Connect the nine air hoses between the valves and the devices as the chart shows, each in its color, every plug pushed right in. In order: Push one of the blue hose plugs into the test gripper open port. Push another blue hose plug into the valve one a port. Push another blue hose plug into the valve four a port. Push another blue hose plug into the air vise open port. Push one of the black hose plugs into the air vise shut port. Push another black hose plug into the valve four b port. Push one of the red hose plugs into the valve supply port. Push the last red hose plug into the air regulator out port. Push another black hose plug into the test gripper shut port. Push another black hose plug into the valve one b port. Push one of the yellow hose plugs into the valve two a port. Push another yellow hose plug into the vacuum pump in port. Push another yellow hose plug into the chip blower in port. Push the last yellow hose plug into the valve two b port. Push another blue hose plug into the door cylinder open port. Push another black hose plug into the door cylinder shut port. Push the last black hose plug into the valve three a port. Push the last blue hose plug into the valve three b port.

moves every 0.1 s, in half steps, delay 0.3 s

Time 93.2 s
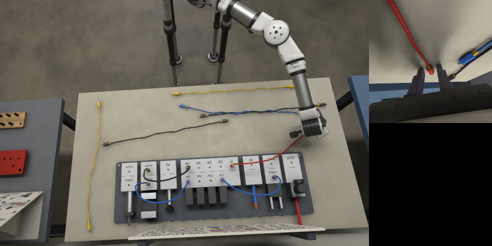C571 R634777342547582533443500582028e577703404

R500502500500500500500
hold
hold
hold
hold
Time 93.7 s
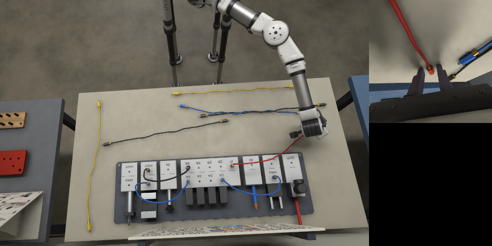C571 R634777342547582533443500582025e577703404

hold
R502488500498498502500
R502470498496496506500
R500440498493494510500
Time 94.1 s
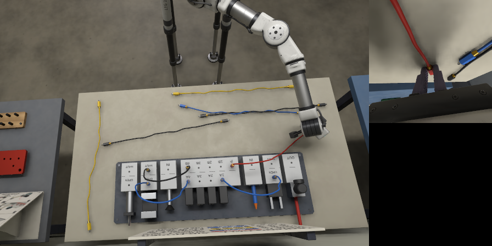C571 R633777342547582533443500582014e577703404

R494420496489488513500
R481414485479480525500
R465424474470472535500
R452442467464466536500
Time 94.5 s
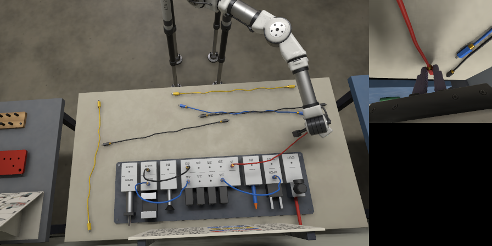C571 R634771342543584532441500580014e578700405

R444460463458464536500
R442470463454466534500
R442474465452466532500
R440476465450464529500
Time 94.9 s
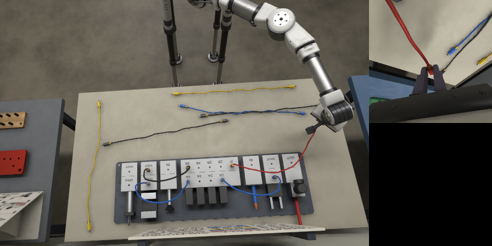C571 R627755337518596519426500567014e579693408

R440478467449464527500
R440482467447466523500
R440486463447466519500
R442492457447466513500
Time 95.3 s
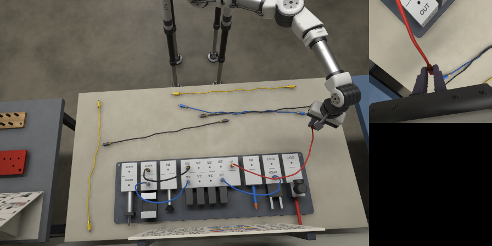C571 R614749329494599487411501545014e588691423

R449502449447466511500
R463518440452470507500
R476534431458476504500
R486542427466482502500
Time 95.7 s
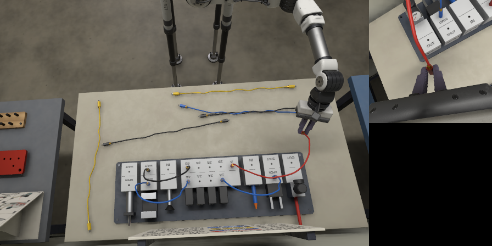C571 R602745321490585449402501521014e595694441

R494544432474486501500
R501536448482490499500
R500526466488494499500
R499514484
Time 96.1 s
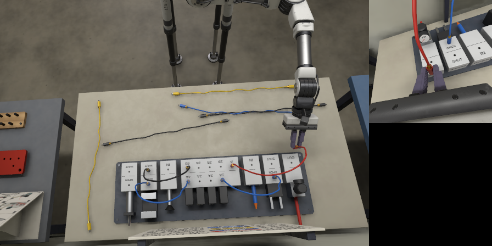C571 R596751307499565424400500501014e595702442

hold
R500500500498500500500
R498500500
hold
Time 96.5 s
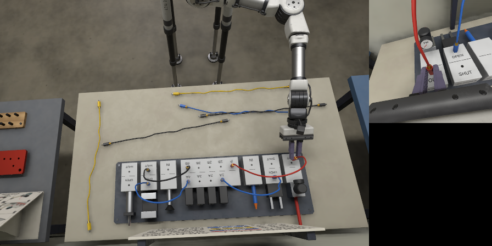C571 R596756299503558419400500496014e594707436

hold
hold
hold
R502506494
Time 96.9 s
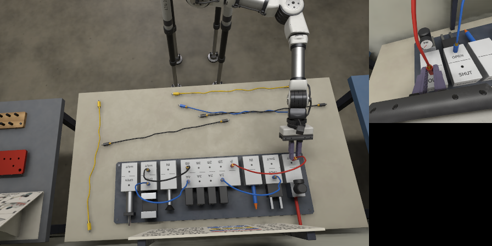C571 R596756299503557418400499496014e594707437

R503512488
R501516488
R500514492
R502514496500498498500
R500516500
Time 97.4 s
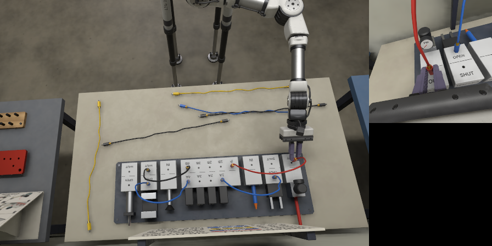C571 R596757298503557418400500496014e593708435

R500520500
R500524500
R500528500
R500532500
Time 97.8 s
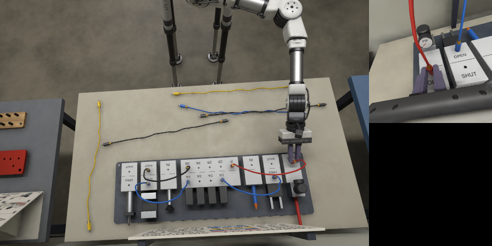C571 R596760297504557418400500496014e593710434

R500528500
hold
hold
hold
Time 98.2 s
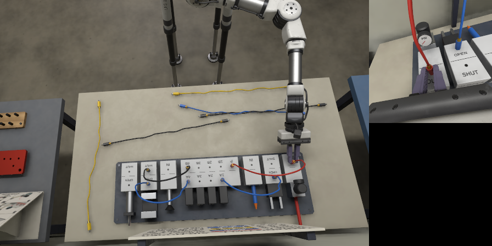C571 R596762297504555417400501496014e593712434

R500524500506500500514
R500516500508500502510
R500506500
R500504500506500500500
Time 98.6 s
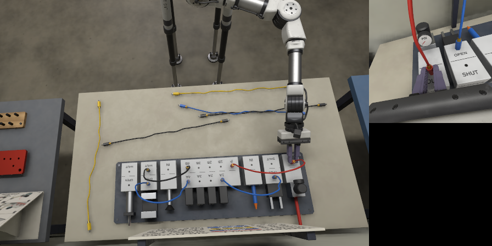C571 R596762297504555416400500496014e593713435

hold
hold
hold
hold
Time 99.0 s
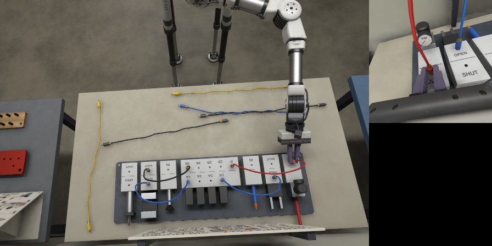C571 R596762297503557418400500496014e593711434

hold
R500500500
hold
hold
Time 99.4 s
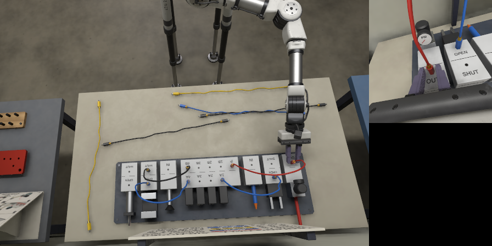C571 R596763297503557418400500496024e593711434

R499490512
R498480530
R499464552
R500454568502502500500
R510452579510510501500
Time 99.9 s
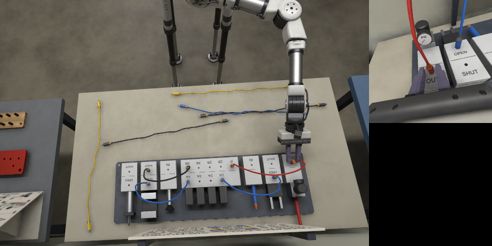C571 R596762298503558418400500496024e593711435

R522460581522520499500
R538476576536532498500
R547488567544544494500
R549496559546550492500
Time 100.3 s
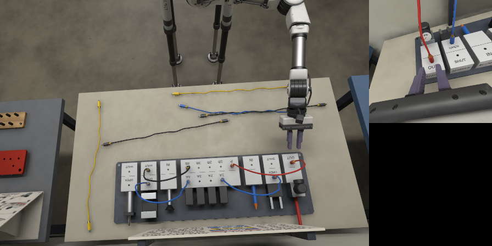C571 R597753312502560420400500498024e597704448

R551498557549550489500
R551500555547548482500
R551504553545548478504
R551510553543548476500
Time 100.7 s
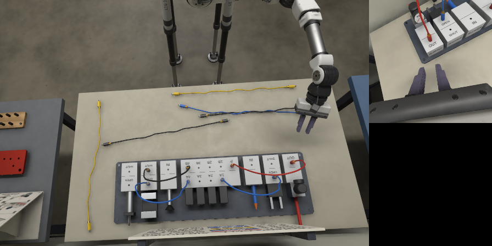C571 R607750326485581443404501527024e596699448

R553512553541548472500
R553518553538548466500
R553524551534548462500
R551530551532548460500
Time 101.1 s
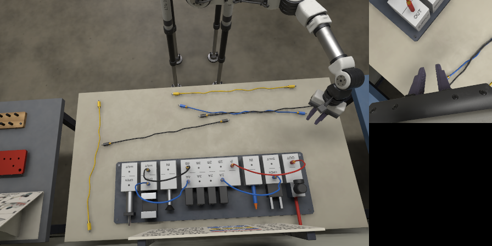C571 R618750338484596478420501559024e593693435

R550532549528548457500
R549536551524546457500
R550538549520546455500
R546538546514544457500
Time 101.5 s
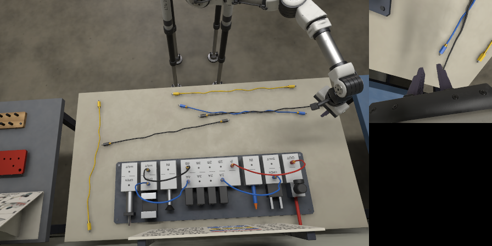C571 R629756349508600504446501584028e590689430

R538534542510540460500
R526524531506530470500
R515516519503518482500
R510508509500508492500
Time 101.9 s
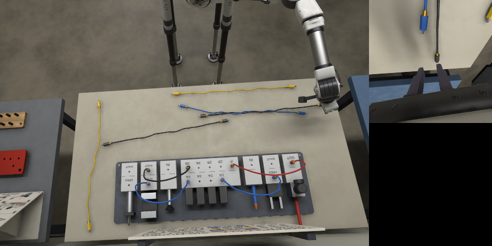C571 R640764359543590510478500597028e592685438

hold
hold
hold
R498514502
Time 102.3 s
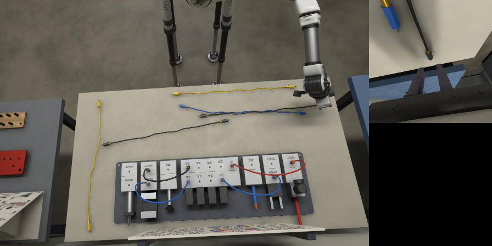C571 R644768364557582504493500600028e593683443

R496530504500498500500
R496536502
R498534500
R500530502
